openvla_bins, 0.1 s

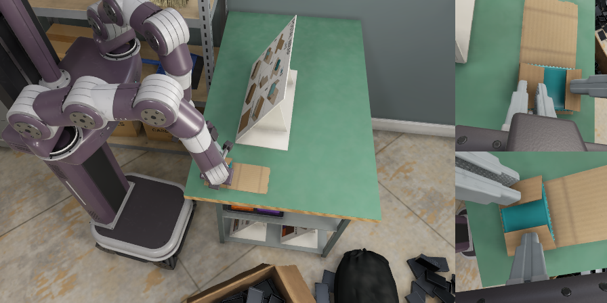R -30 84 1141, 2 16 99, 98 21 -6, 0. L -31 15 1181, 49 66 57, -27 74 -62, 14. Base. Camera 1035, -2 -56 -83

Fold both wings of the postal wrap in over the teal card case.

128 128 129 128 128 128 0 127 129 128 130 127 127 37 128 128 128
